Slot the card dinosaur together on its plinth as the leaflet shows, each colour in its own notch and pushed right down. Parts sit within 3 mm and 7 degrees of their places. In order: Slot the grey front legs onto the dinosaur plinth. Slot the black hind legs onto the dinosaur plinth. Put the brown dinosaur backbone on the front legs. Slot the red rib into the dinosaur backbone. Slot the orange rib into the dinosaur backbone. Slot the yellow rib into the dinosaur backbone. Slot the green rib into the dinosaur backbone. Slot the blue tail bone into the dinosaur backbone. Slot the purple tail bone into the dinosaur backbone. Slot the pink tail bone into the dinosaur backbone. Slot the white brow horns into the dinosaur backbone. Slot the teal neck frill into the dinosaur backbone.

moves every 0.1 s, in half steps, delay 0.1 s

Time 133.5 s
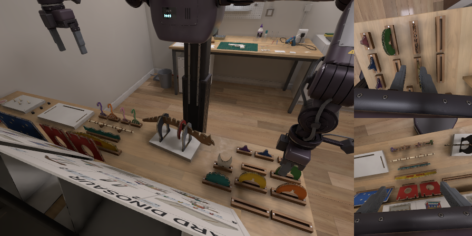C540 R402545406500600500590500457110e400455480 L580618323500600500448500415028e613506375

L543514475498478499500
L540512478498486499500
L534510482500492500500
L523508486500496500500
L514504493498498499500
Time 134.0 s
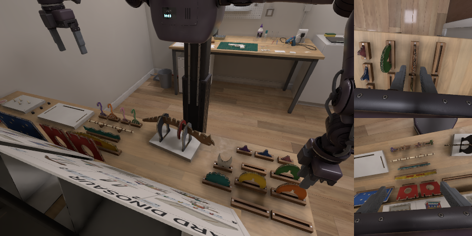C540 R403545406500600500590500457110e400455480 L592622315500600501463500407028e611508373

L507500499
hold
hold
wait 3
L498496504
L496496505
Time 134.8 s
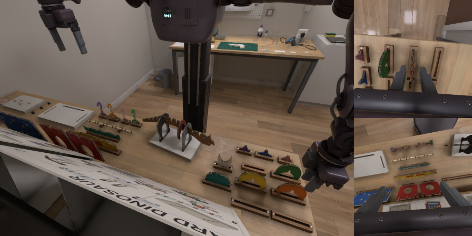C540 R402545406500600500590500457110e400455480 L594623314500600500464500407028e610509372

hold
hold
L501514503
L499530502
L498538504
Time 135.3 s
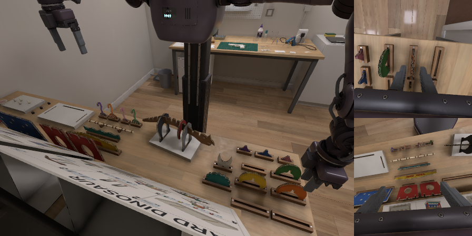C540 R402545406500600500590500457110e400455480 L594624314500600500464500407028e610509372

L497538503
L498528504
L499512502
hold
hold
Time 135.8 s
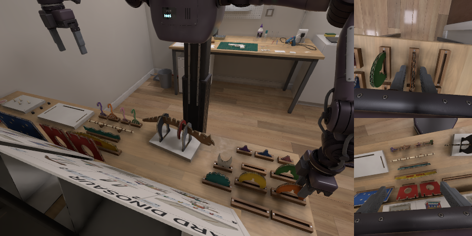C540 R402545406500600500590500457110e400455480 L593633314500600500464500407028e606513369

L501496503500500500472
hold
L499498502
hold
hold
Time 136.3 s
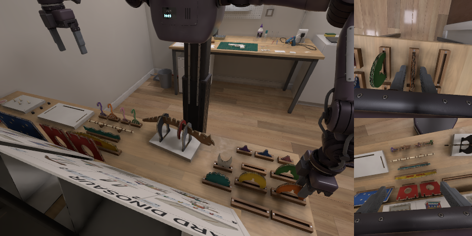C540 R402545406500600500590500457110e400455480 L594633314500600500464500407024e606513369

hold
hold
hold
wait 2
L499470502
L498440504
